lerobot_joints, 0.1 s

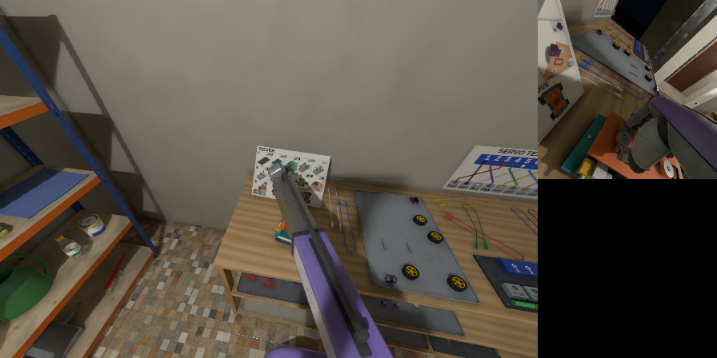R joints -21 84 273 -30 -106 125, 736 157 911, 1 0 -100, -28 -96 0, 18, tips 14 31 121, 24 63 123, 6 64 122, -8 29 64, -17 31 56. Torso joints 691. Base. Camera 40 186 1680, 75 13 -65, 17 -99 0
{"j1.pos": -20.9, "j2.pos": 84.0, "j3.pos": 272.8, "j4.pos": -30.2, "j5.pos": -105.7, "j6.pos": 125.0, "grip.pos": 20, "thumb_x.pos": 14.4, "thumb_y.pos": 30.6, "thumb_z.pos": 121.4, "index_x.pos": 24.2, "index_y.pos": 63.3, "index_z.pos": 123.0, "middle_x.pos": 5.8, "middle_y.pos": 64.4, "middle_z.pos": 122.2, "ring_x.pos": -7.7, "ring_y.pos": 28.7, "ring_z.pos": 64.1, "little_x.pos": -17.1, "little_y.pos": 30.7, "little_z.pos": 56.3, "t1.pos": 690.9, "forward.pos": 0.0, "left.pos": 0.0, "turn_left.pos": 0.0}

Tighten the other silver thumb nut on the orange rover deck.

{"j1.pos": -20.6, "j2.pos": 84.1, "j3.pos": 282.5, "j4.pos": -28.6, "j5.pos": -108.4, "j6.pos": 128.9, "grip.pos": 4, "thumb_x.pos": 16.3, "thumb_y.pos": 39.9, "thumb_z.pos": 118.8, "index_x.pos": 23.1, "index_y.pos": 57.7, "index_z.pos": 122.0, "middle_x.pos": 6.1, "middle_y.pos": 60.4, "middle_z.pos": 121.0, "ring_x.pos": -7.9, "ring_y.pos": 28.3, "ring_z.pos": 64.2, "little_x.pos": -16.7, "little_y.pos": 30.7, "little_z.pos": 56.6, "t1.pos": 690.9, "forward.pos": -0.2, "left.pos": 0.3, "turn_left.pos": 0.0}
